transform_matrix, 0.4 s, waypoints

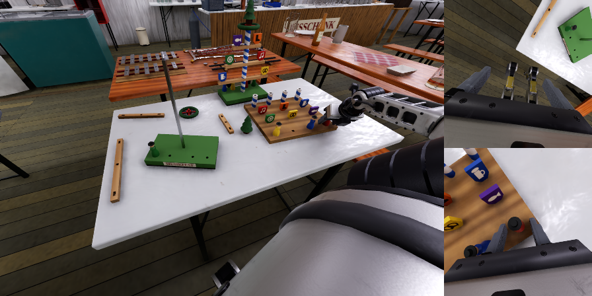R 285 -754 36, 42 -39 -82, -68 -73 0, 48. L 386 119 354, 0 0 -100, 0 -100 0, 110. Base. Head -38 45. Camera 104 -50 452, 56 -43 -71, -61 -79 0
right matrix: 0.601 -0.680 0.421 0.285 -0.555 -0.733 -0.393 -0.754 0.576 0.003 -0.818 0.036; gripper: 0.048
left matrix: 1.000 0.001 0.001 0.386 0.001 -1.000 0.000 0.119 0.001 0.000 -1.000 0.354; gripper: 0.110
base: 0.000 0.000 0.000
head: -0.656 0.787

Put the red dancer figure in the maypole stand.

right matrix: 0.605 -0.674 0.424 0.285 -0.550 -0.739 -0.389 -0.754 0.576 0.002 -0.817 0.036; gripper: 0.008
left matrix: 1.000 0.001 0.001 0.386 0.001 -1.000 0.000 0.120 0.001 0.000 -1.000 0.354
head: -0.653 0.785
